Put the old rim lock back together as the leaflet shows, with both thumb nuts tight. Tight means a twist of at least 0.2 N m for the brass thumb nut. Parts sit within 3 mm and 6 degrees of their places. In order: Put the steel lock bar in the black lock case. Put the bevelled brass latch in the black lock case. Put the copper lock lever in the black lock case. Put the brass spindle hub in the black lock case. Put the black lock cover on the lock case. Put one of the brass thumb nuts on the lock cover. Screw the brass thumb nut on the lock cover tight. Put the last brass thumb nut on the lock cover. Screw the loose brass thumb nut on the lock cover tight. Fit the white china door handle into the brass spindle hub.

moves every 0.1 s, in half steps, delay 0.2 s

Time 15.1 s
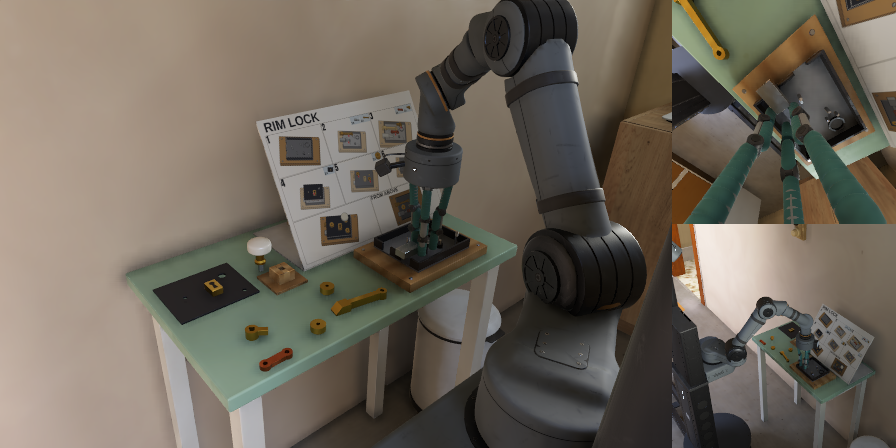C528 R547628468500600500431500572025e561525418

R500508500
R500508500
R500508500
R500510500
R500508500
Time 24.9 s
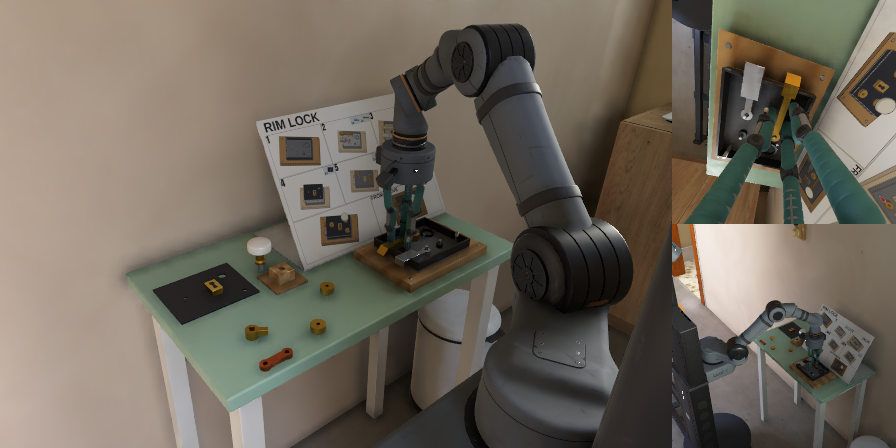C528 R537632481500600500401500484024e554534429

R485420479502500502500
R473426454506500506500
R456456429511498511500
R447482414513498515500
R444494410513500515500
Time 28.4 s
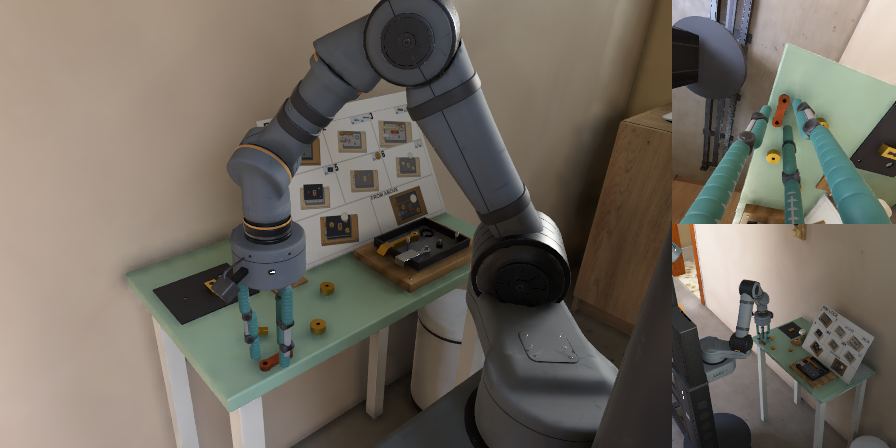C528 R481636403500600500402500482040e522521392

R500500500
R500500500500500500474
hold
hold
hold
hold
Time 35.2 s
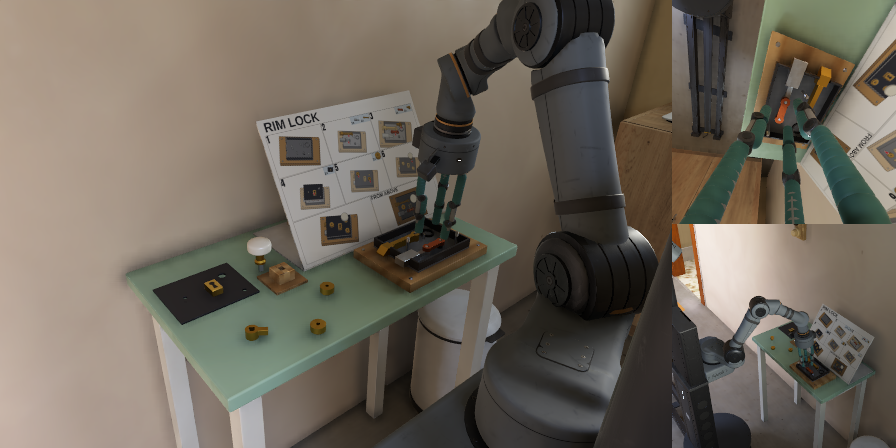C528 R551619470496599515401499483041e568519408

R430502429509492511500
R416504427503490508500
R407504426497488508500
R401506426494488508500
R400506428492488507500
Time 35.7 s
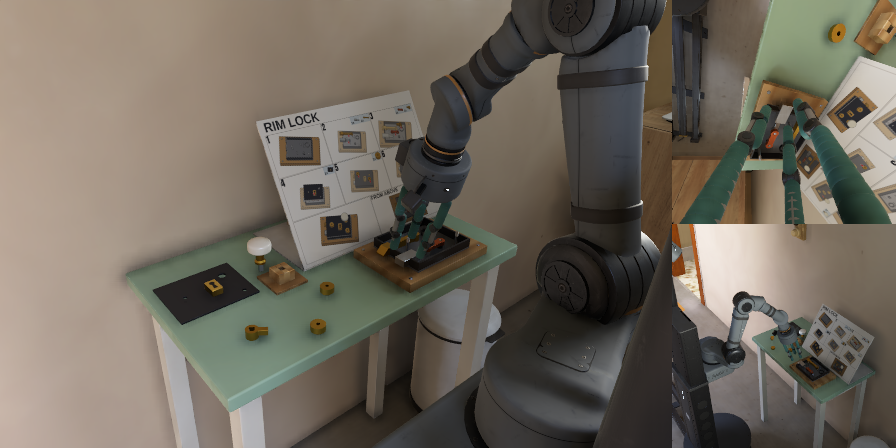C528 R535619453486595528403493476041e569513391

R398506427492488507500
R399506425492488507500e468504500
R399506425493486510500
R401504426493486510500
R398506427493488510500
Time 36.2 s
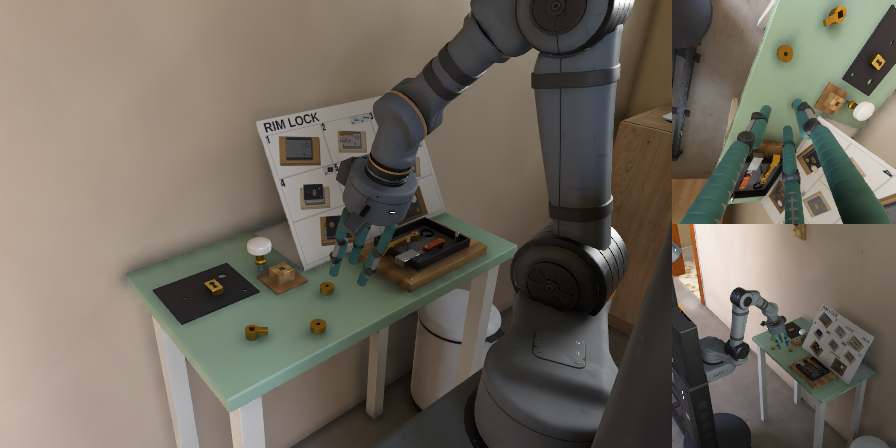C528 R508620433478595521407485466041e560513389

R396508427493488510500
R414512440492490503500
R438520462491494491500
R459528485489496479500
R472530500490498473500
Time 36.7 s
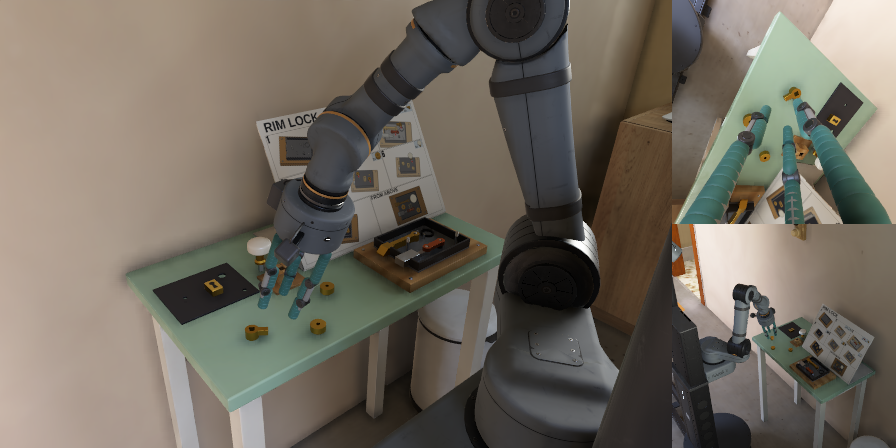C528 R481622414470594513413478457041e545514389

R480528507490500473500
R486524507490500473500
R488518505493500478500
R492512503497500488500
R498506500498500494500
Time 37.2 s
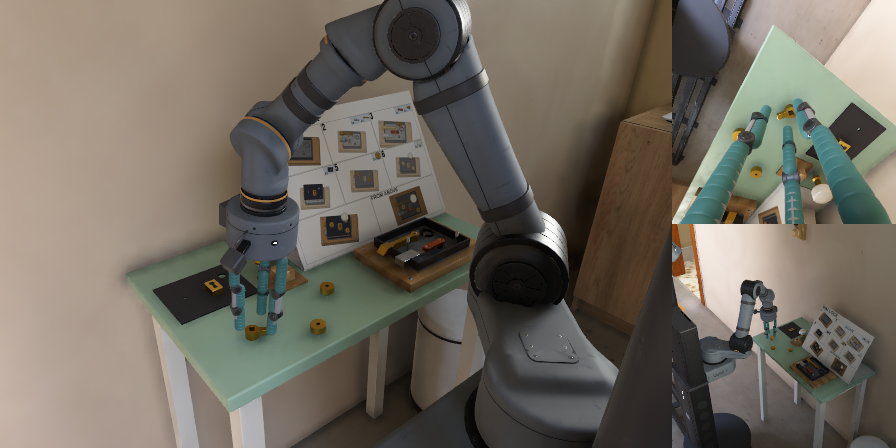C528 R473630413493600502410494457041e523521395

R500502500
hold
hold
R500500502
hold
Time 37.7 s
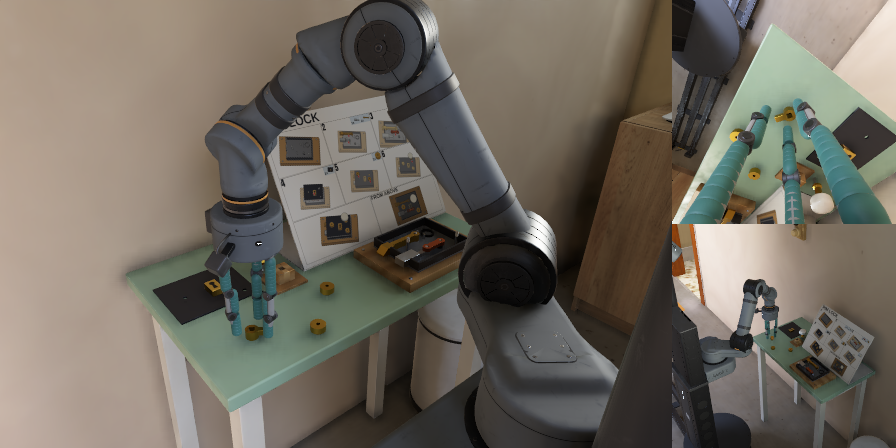C528 R472632413500600500410500457041e517523396

hold
hold
R504510502
R504518506
R502518506
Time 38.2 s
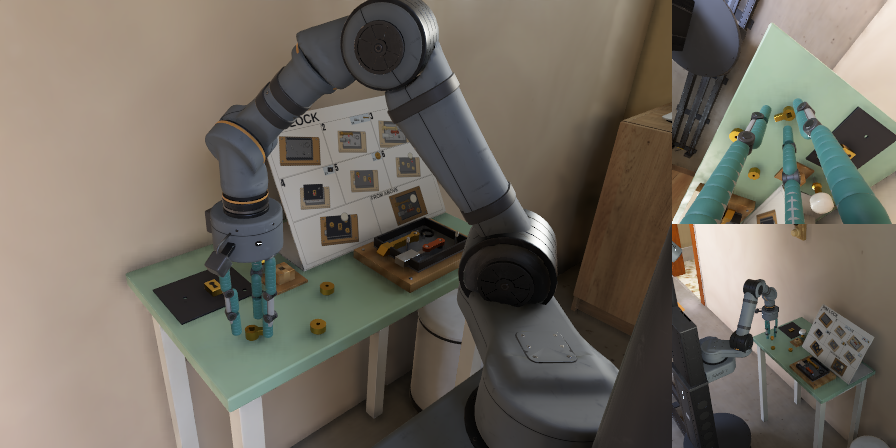C528 R472632413500600500410500457041e517523396

R502514502
R502508500
R500502500
hold
R500500500500500500482
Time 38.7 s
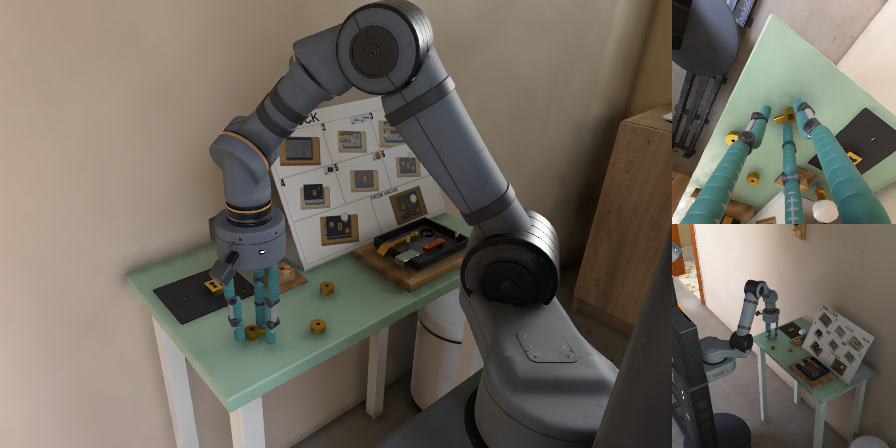C528 R473636414500600500410500457041e516525397

hold
hold
hold
hold
hold
R500500500500500500496
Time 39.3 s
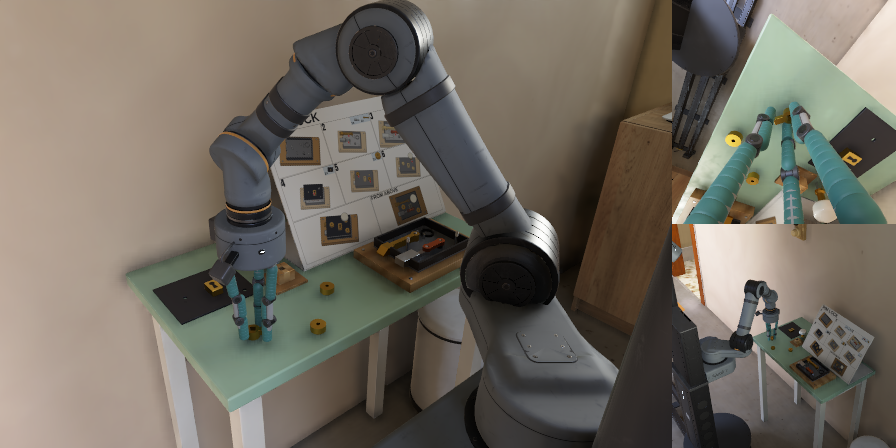C528 R473636414500600500410500457027e516525397

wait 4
R500478500
R502452500500502500500
R510424507502508500500
R519408519504518502500
R538424538508536506500
R559456556511552509500
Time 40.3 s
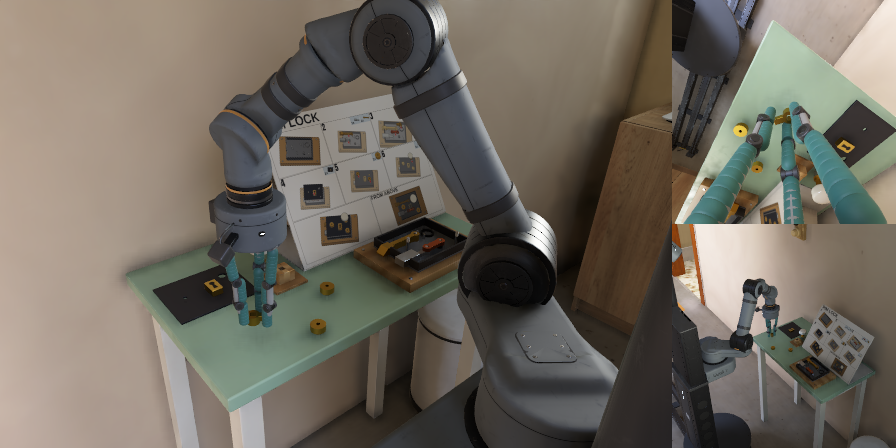C528 R474626415499600501408499460026e521521396

R570480567513560513500
R572492569513564517500
R570498567511564519500
R570498567511562521500
R570498569509562523500
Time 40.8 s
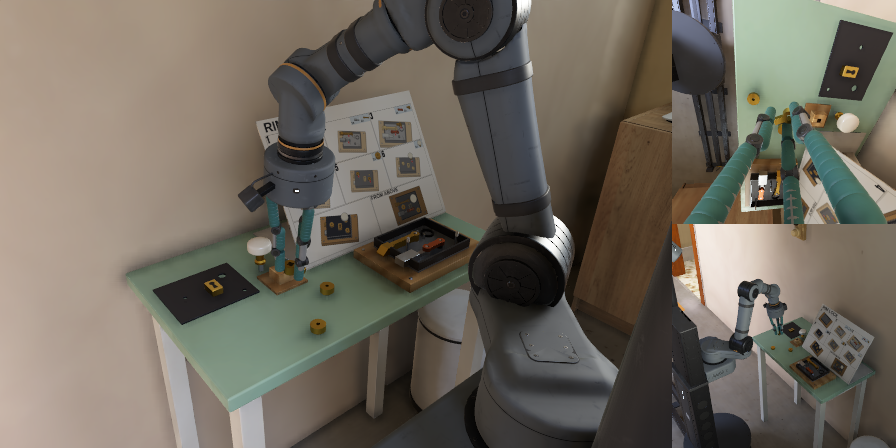C528 R489614430491599513401490506026e541514393

R572498569507562522500e558498498
R572498569501562522500
R570500569495562520500
R566502568489560515500
R564504568485558511500
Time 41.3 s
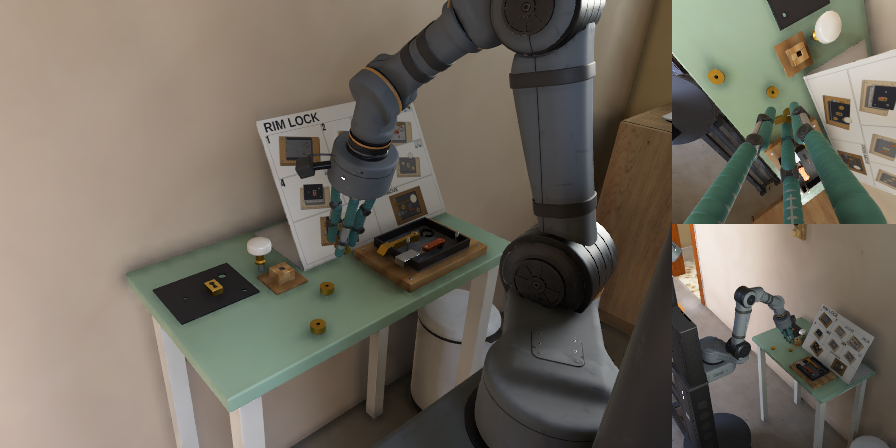C528 R508614448483595527426470559026e557513393

R564504566482558507500
R562504564480556503500
R560506564480556501500
R560506566480556499500
R560506566482556499500
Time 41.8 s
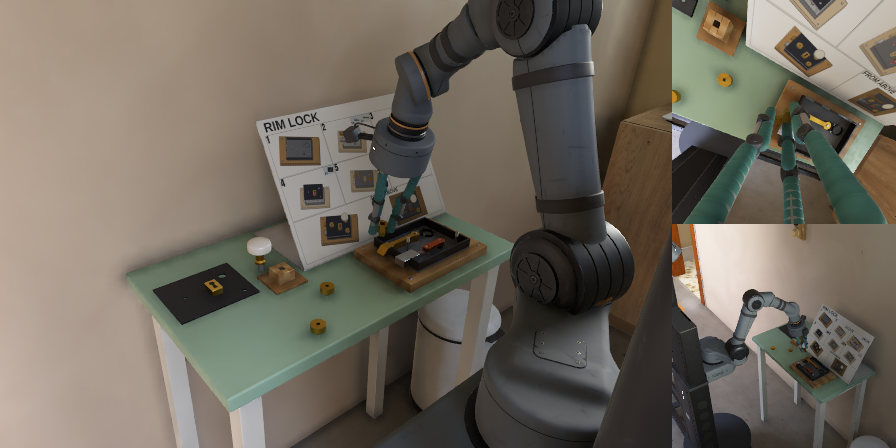C528 R526615467487597520473477594026e559516404

R562506566482556497500
R560508564484556495500
R556514562486554493500
R543534547490542493500
R528548530494528494500
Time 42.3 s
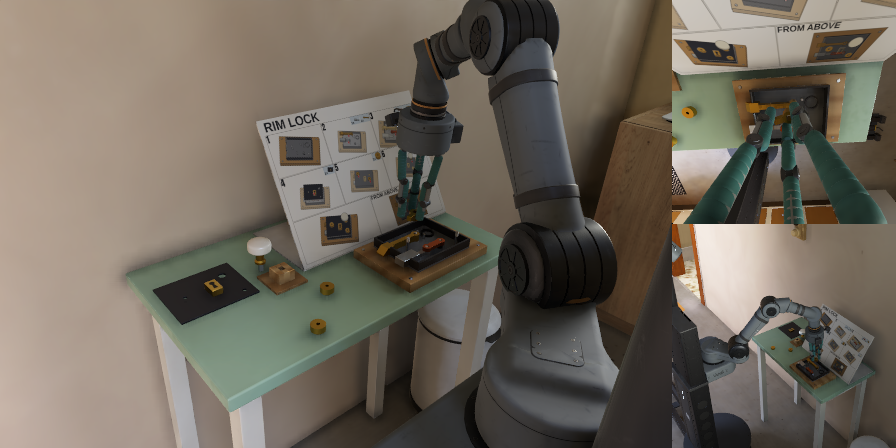C528 R543617484495600505526496596026e558527425

R513540515498514496500
R502524506
R500512500
R500506500
hold
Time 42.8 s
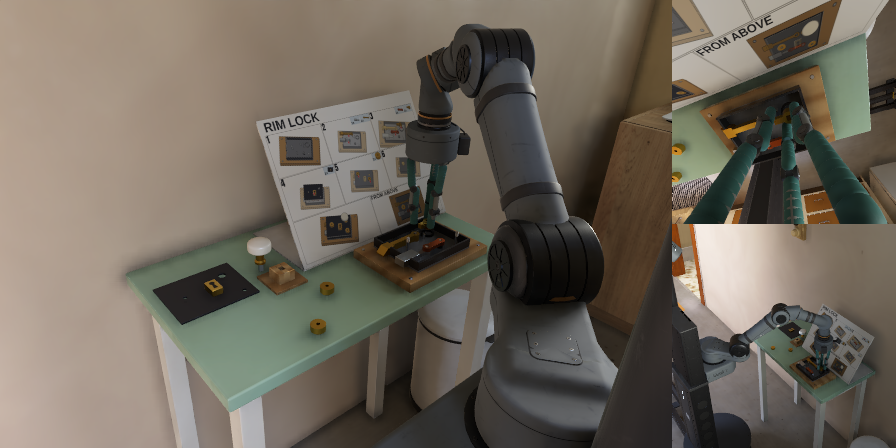C528 R550626492500600500548500587026e557536436

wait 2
R498500500
R500502500500498500500
R500506500
R500510500
R500510500
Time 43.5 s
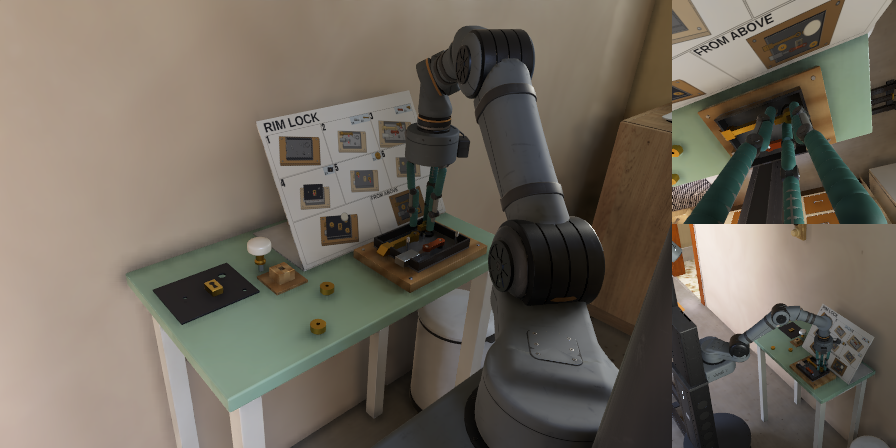C528 R550627492500600500548500588026e557536436

R500508500
R500508500
Re506506500
hold
hold
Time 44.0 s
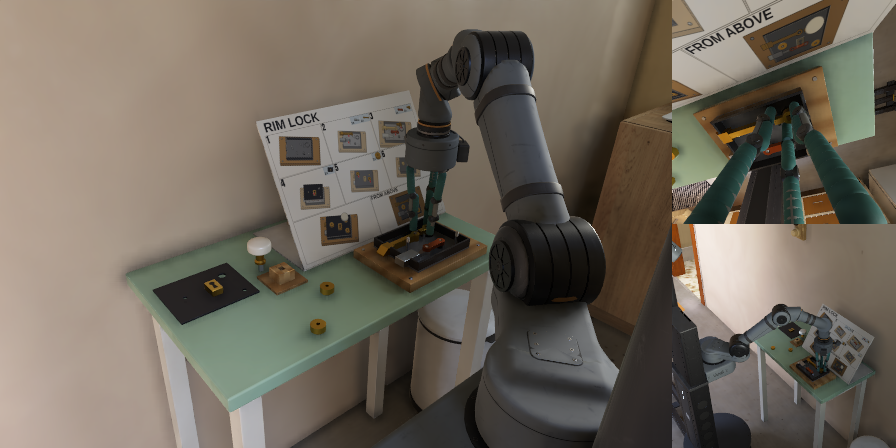C528 R550630492500600500547500588026e557537436

hold
R500500500500500500510
R500500500500500500507
hold
hold
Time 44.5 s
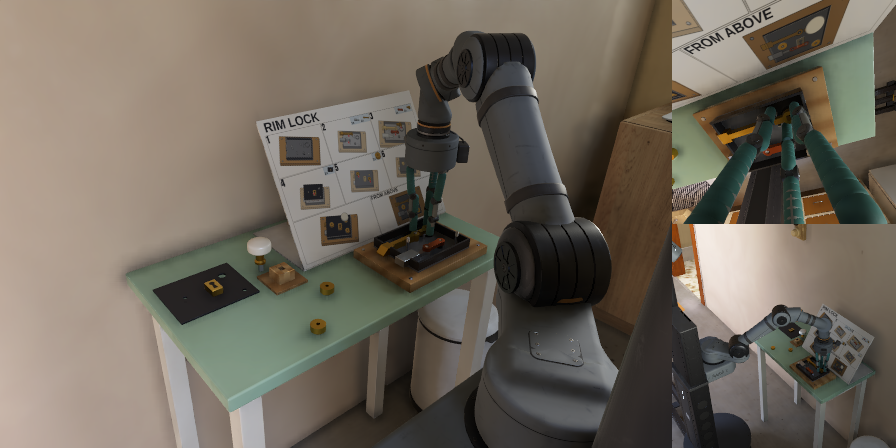C528 R550630492500600500547500588028e558537436

R500490500
R500470500
R485454491502494502510
R457450475504484504500
R430462460506476506500
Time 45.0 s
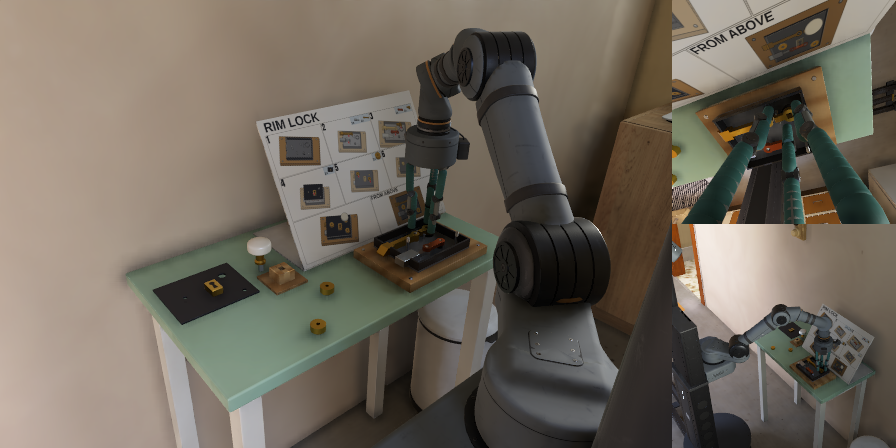C528 R550627492500600500547500588034e558537436

R413482448507470508500
R405496444509468511500
R403498444509468511500
R404498442511466509500
R404498442511466509500e483480455
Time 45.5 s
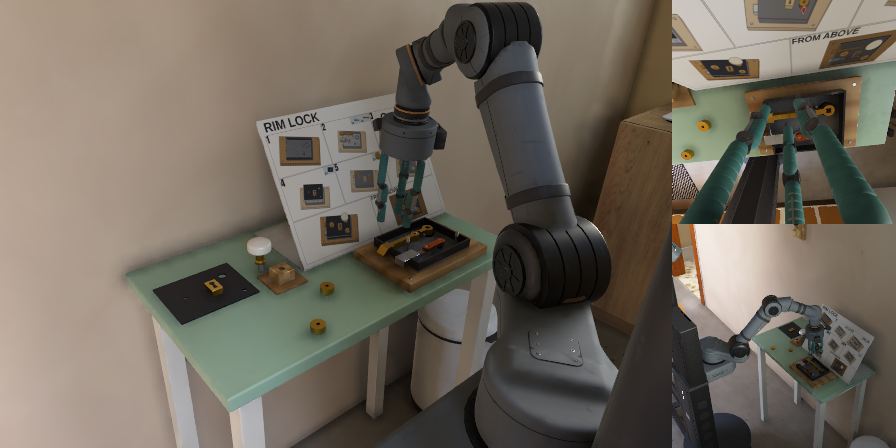C528 R531619481493600506526496596044e553526423

R403498444511468509500e483486459
R405498444513468509500e478486461
R403500444514468507500e474488464
R403498444514468505500
R405500448514470505500
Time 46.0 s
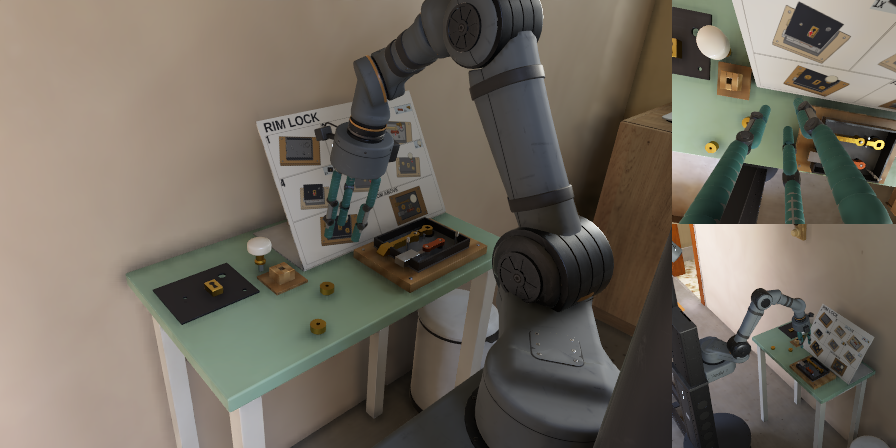C528 R505619465482597515495484599044e547520410

R409502454514470503500
R410502460512472499500
R414504466512474497500
R418506473510478497500
R423508477510480495500
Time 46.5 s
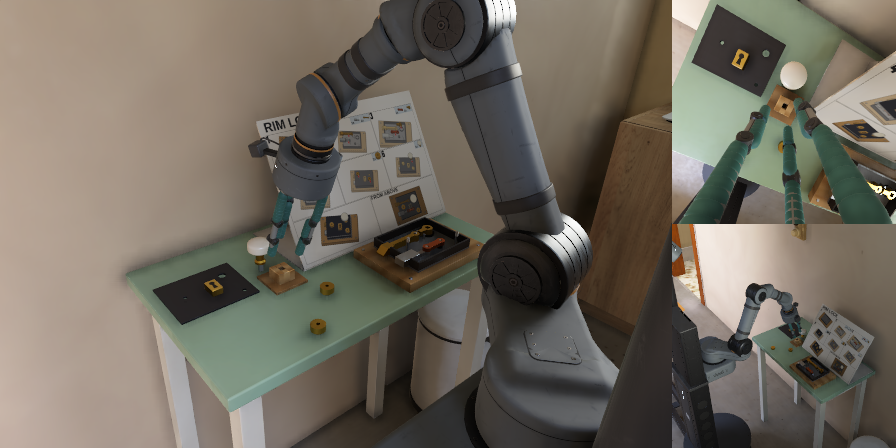C528 R479619452475594521468471590044e536519403

R429508483510480493500
R431508488509482491500
R435514490507484490500
R440522492506486492500
R456528497506490496500
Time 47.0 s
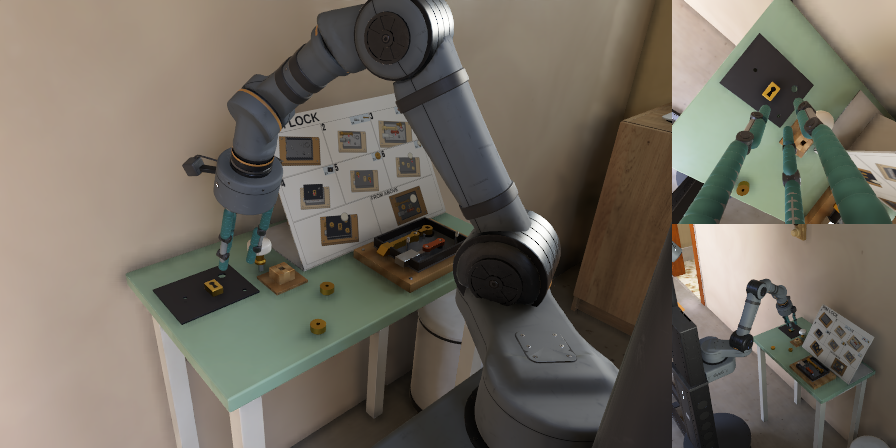C528 R458621446477594525449466579044e519522402

R478528505
R492522507
R498512506
R500506502500500500500
hold
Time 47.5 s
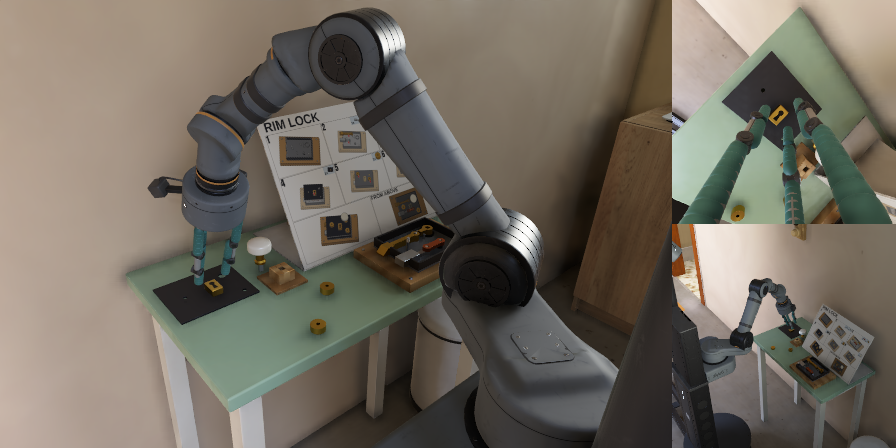C528 R448628446479594527441466573044e508528403

hold
hold
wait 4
R497516508500498500500
R495530514
R495534514
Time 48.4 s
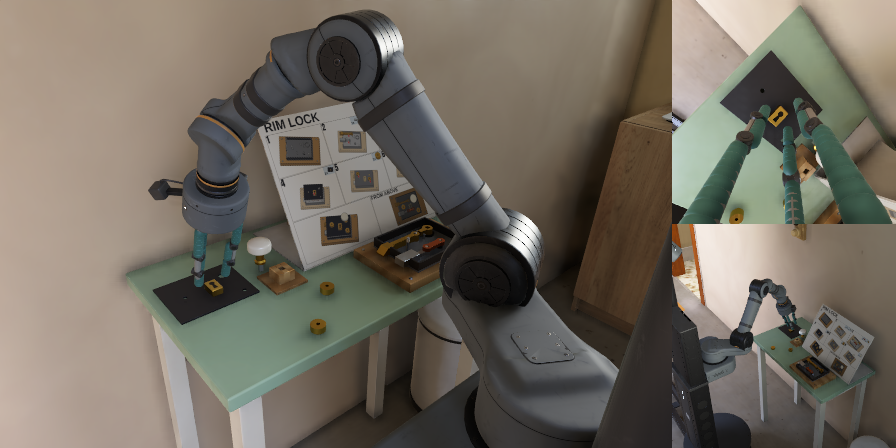C528 R448628446479594527441466573044e508528403

R495526510
R496514504
R498504502e504508502
hold
R500502500500498500481
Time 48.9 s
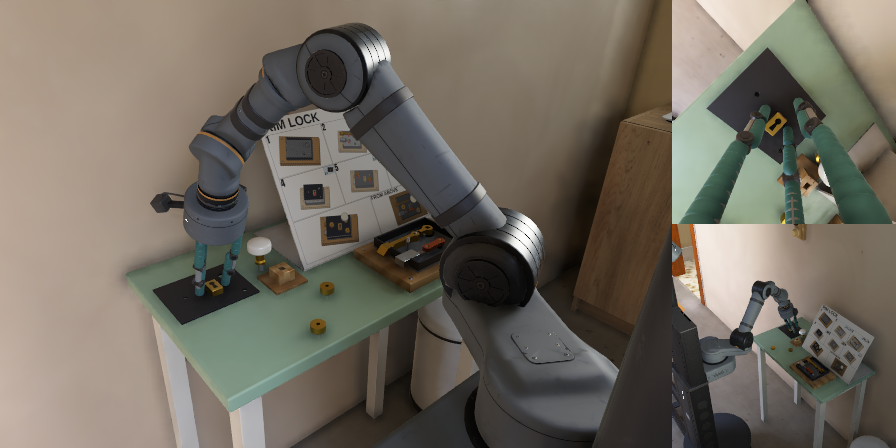C528 R446635449479594527441466573044e505532406

hold
hold
hold
hold
hold
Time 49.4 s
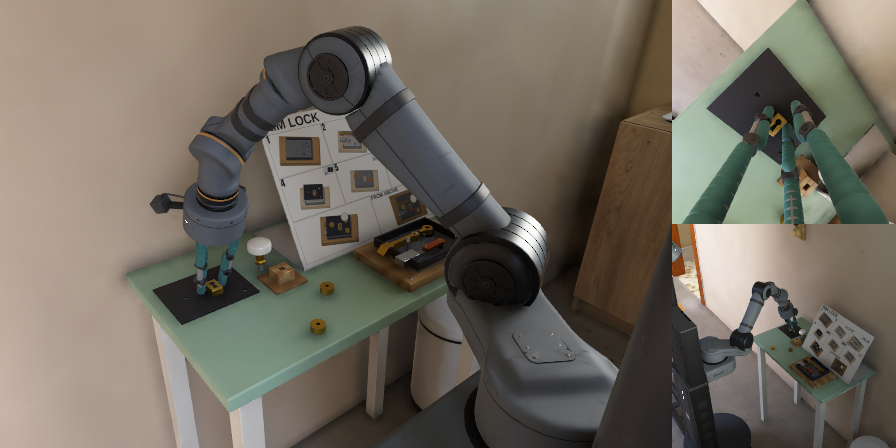C528 R446636449479594526440466573028e505533406

R500498500500500500489
hold
hold
hold
hold
hold
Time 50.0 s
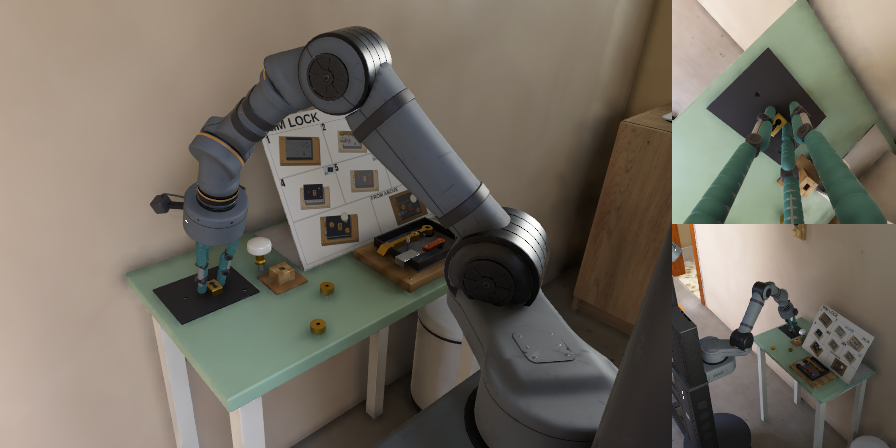C528 R446636449479594526440466573027e505533406

hold
hold
hold
hold
hold
hold
hold
hold
hold
R500498500
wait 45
R500478500
R502452498
R506422494
R515408489
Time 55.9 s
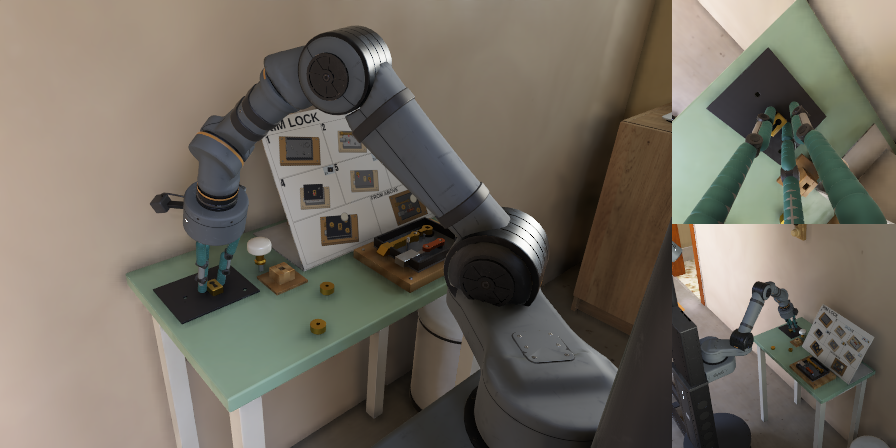C528 R446634449479594526440466573027e506532406

R531416478
R550434467
R572462473
R589486488
R600500510
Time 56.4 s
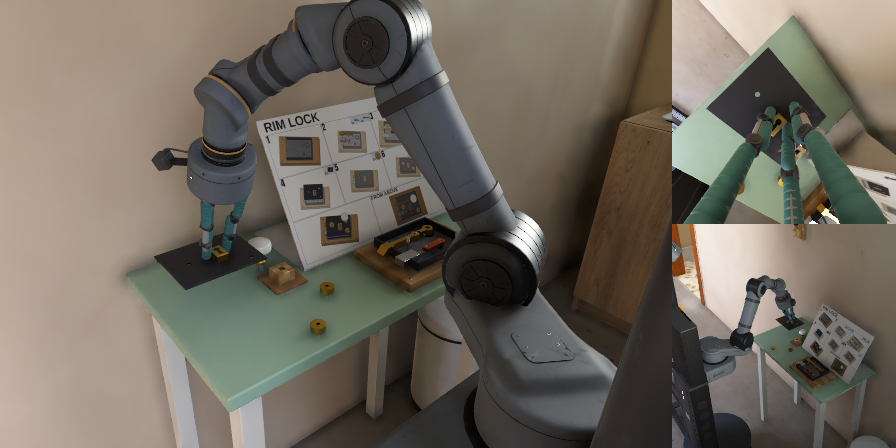C528 R453614444478594527440466572027e517521399

R605502527
R606500537
R607500545
R609502551
R611502553
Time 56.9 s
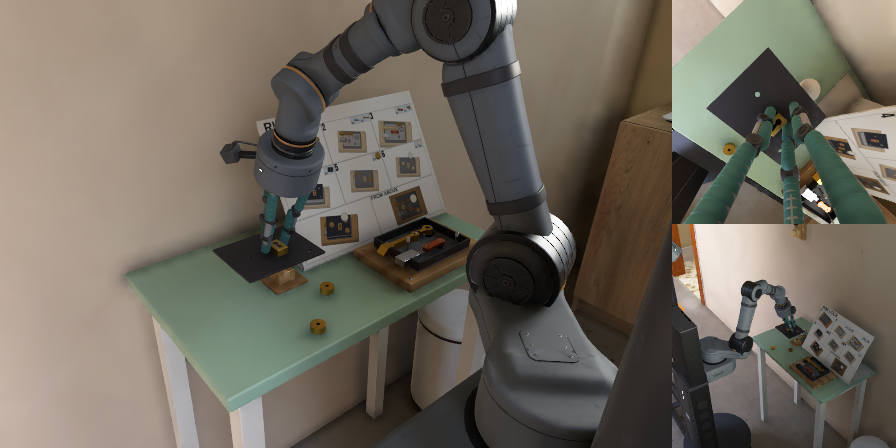C528 R479613448478594527440466572027e538516397

R611502555
R609502555
R609502555
R607502553
R609500555e557514520
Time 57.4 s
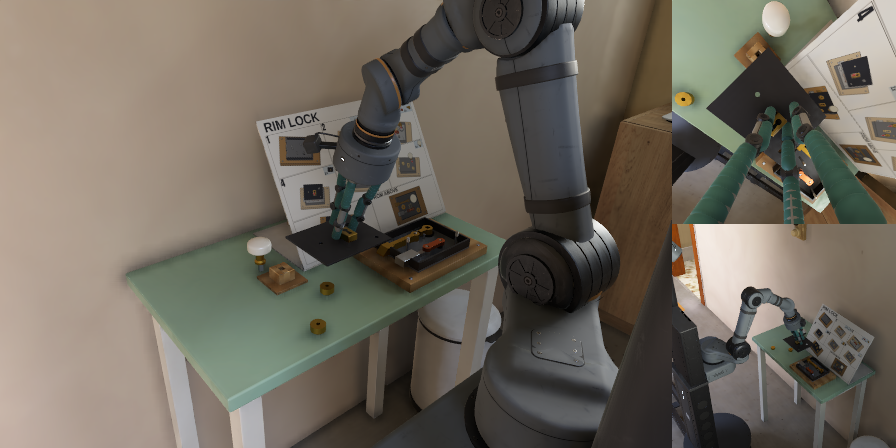C528 R510614462478594526440466573027e555515401

R609500555
R603504551
R591510546
R564516532
R539518519
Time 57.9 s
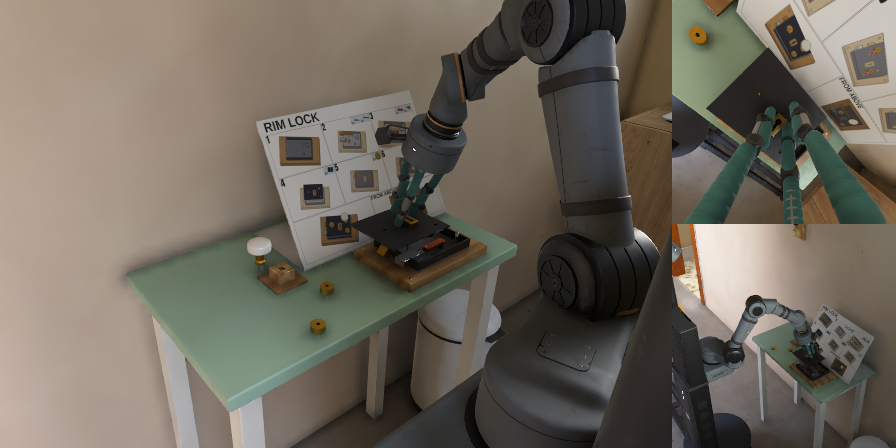C528 R539616477478594526440466573027e569519407

R516512507
R504506502
hold
R498498498
hold
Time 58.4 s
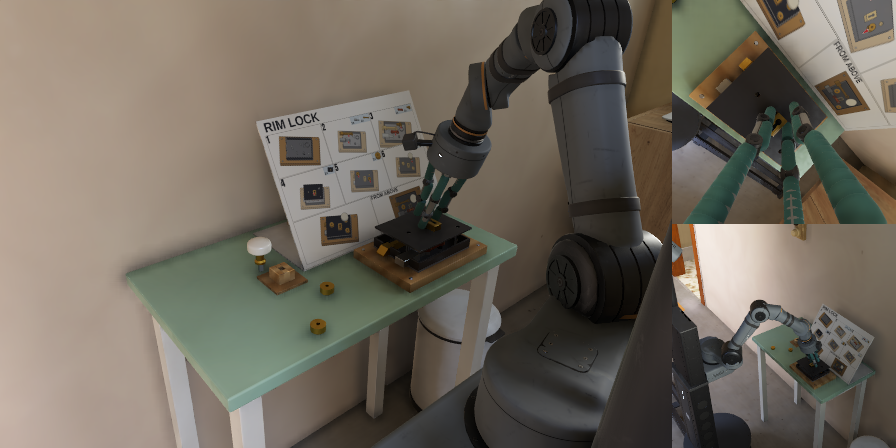C528 R549620482479594526440466573027e574522412

hold
hold
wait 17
R500500498
R502502498
R502504498
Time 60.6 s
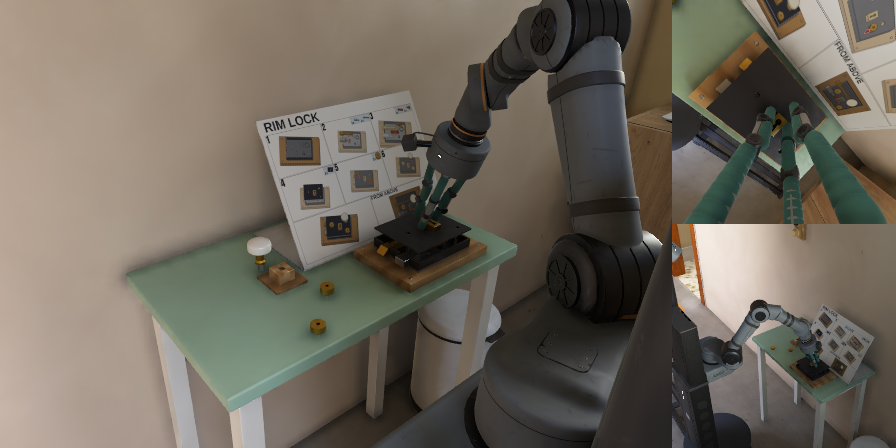C528 R549620482479594526440466573027e573522412

R500506498
R500508498
R500508498
R500508500
R500508500
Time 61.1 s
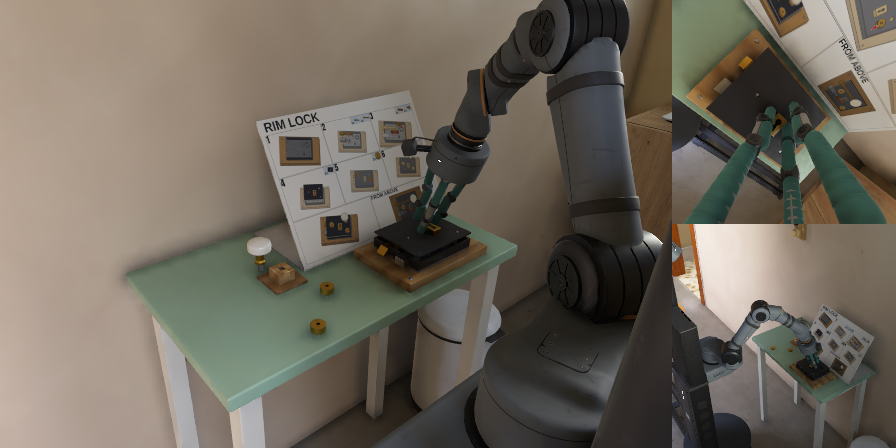C528 R549623482479594526440466573027e573523412

R500508498
R500506498502500500500
R502504500
hold
hold
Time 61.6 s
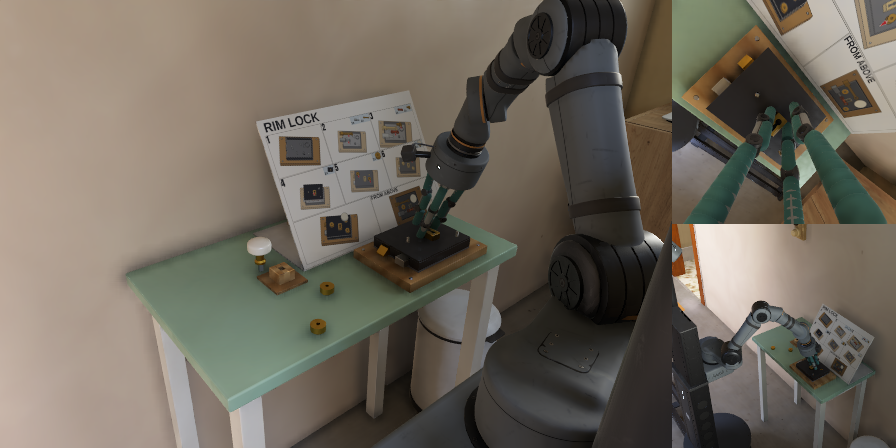C528 R549625482478594527440466572027e573523413

hold
R502502500500500500511
hold
hold
R500502498
R500500498
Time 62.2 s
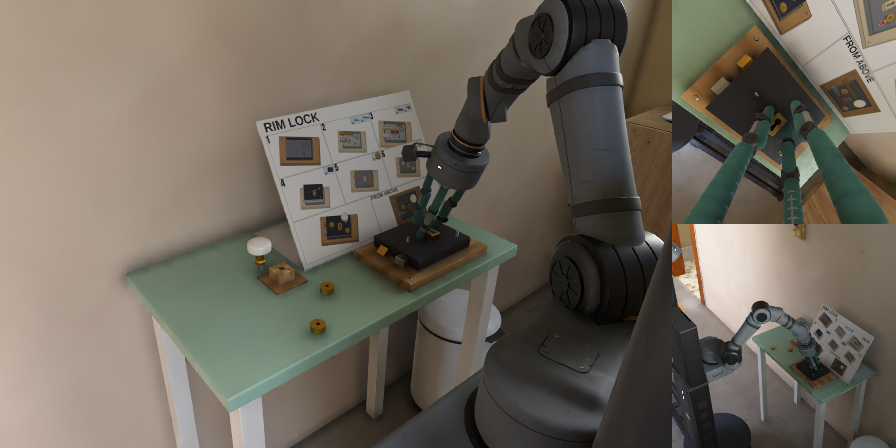C528 R549625482478594527440465572036e574523413

R498482498500498500500
R494460494500494498505
R475452478506478492500
R454460461511458485500
R439476448513446481500
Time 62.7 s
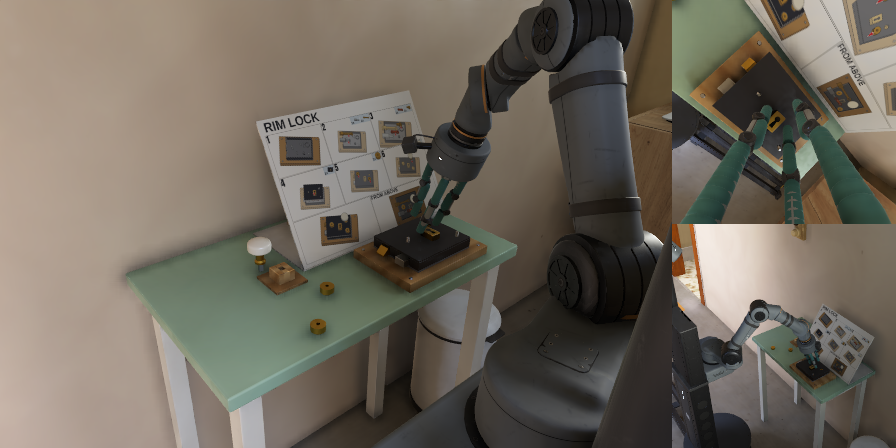C528 R548619481478594527437465570042e574522411

R433492444513440479500
R434498442513438479500
R432500440513436481500
R432504438513434483500
R432506440511434485500
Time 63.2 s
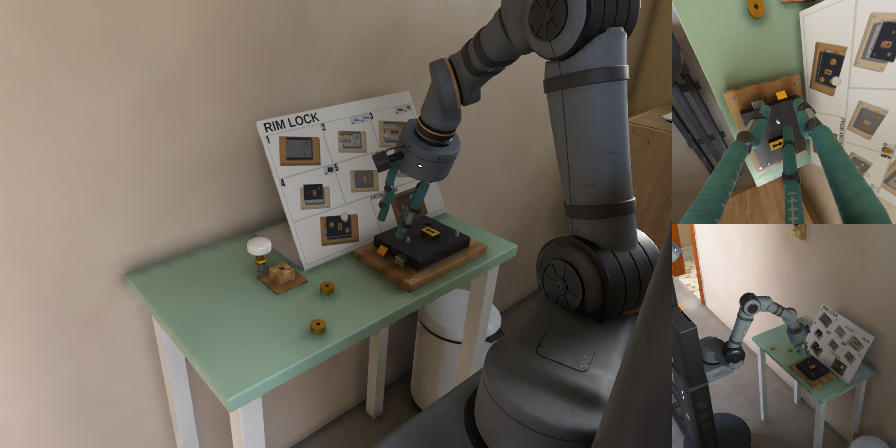C528 R531615466481594529406474521043e568516400

R432508442511434487500
R434512440509434487500
R434516440511436489500
R435524446509440491500
R454540467497460488500
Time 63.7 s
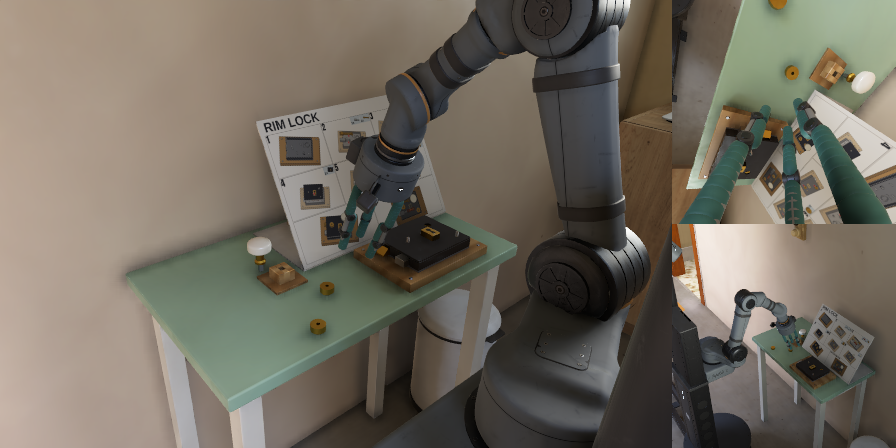C528 R512617450477594526410490458043e562514394

R474552492487482483500e445528545
R481544509481496479500
R487530511479500479500
R487522511479500479500
R487518511481500481500
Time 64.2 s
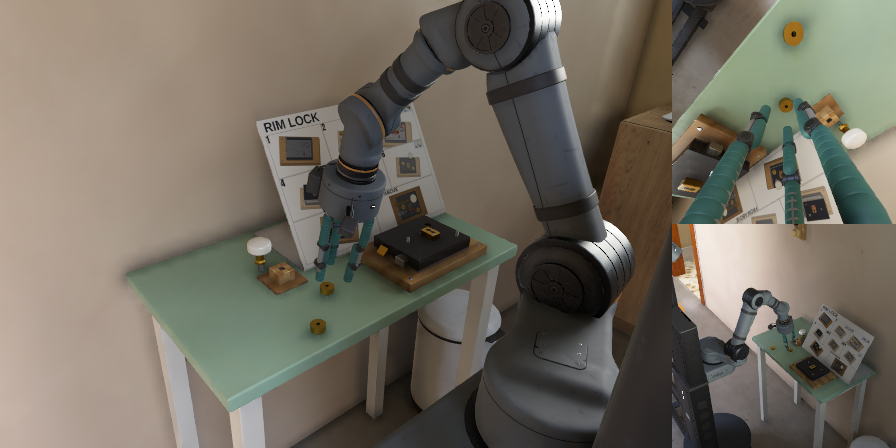C528 R503627445486598513423497436043e549519401

R491512509489502485500
R496508504495502492500
hold
R500502502
R500500502500500500500
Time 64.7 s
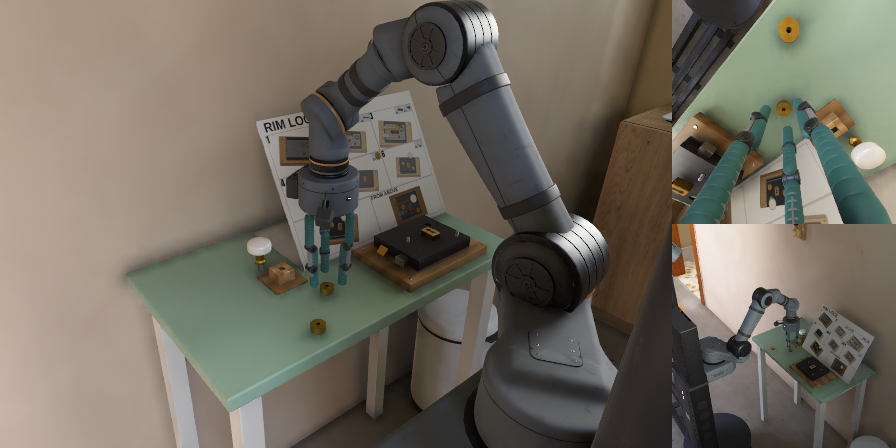C528 R500631447500600500422500437043e536525411

hold
R500500500
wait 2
R500512496
R500524494
R500526496
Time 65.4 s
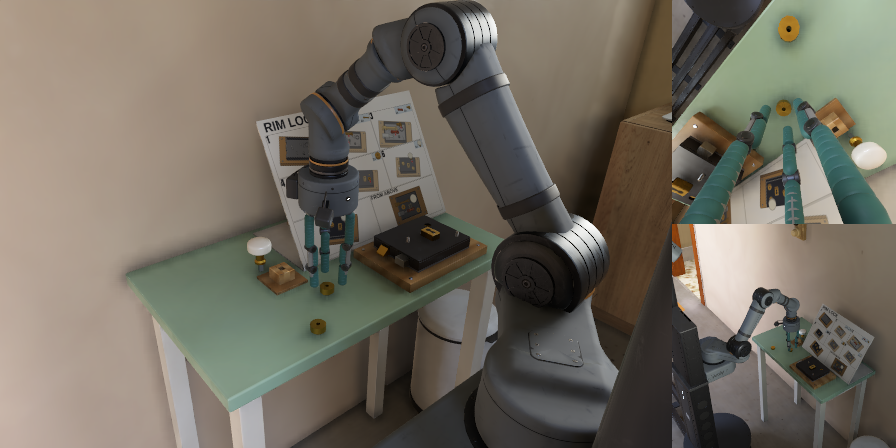C528 R500631447500600500422500437043e536526412

R500520498
R500510500
hold
R500500500
R500500500500500500472
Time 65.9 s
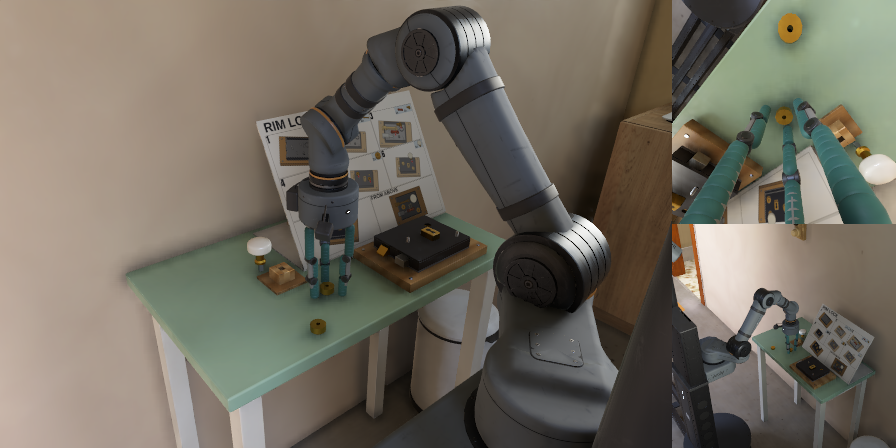C528 R500637446500600500422500437043e534527413

hold
hold
hold
hold
hold
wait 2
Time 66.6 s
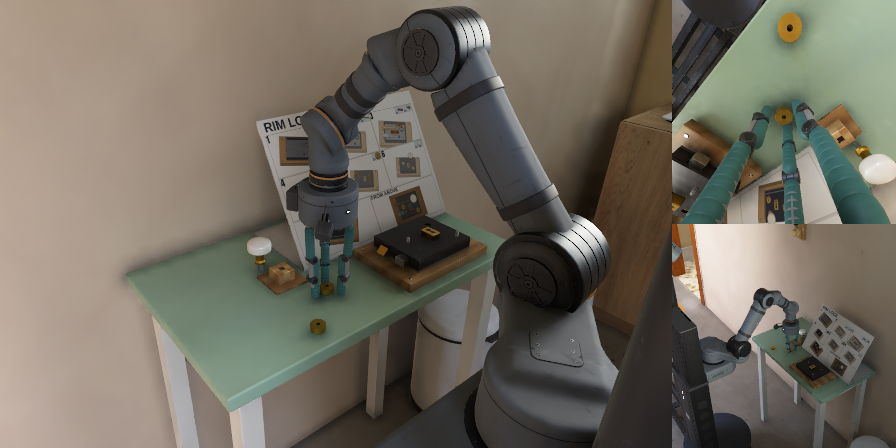C528 R500637446500600500422500437034e534527413

hold
hold
hold
hold
R500480500
